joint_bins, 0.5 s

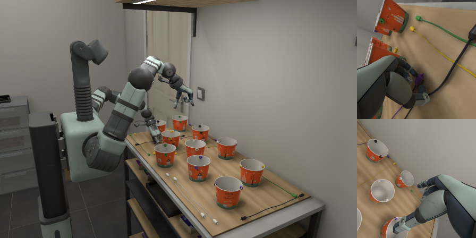R joints 152 0 62 75 70 -31 -16, 514 -2 333, 0 0 -100, 100 0 0, 61, tips 13 -11 103, 13 89 104, 5 36 63, -8 34 55. L joints 119 59 42 88 35 -41 -140, 501 312 9, 18 0 -98, -2 100 0, 13, tips 14 -21 91, 14 -58 91, 5 -36 62, -9 -34 56. Torso joints 704. Base. Camera -99 -1065 677, 46 83 -32, 88 -47 2

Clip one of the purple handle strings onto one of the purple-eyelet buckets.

128 128 128 128 128 128 128 168 128 133 129 128 123 129 128 128 128 128 128 128 125 128 131 127 129 129 127 31 128 125 128 128 130 128 128 128 128 128 128 128 128 128 128 128
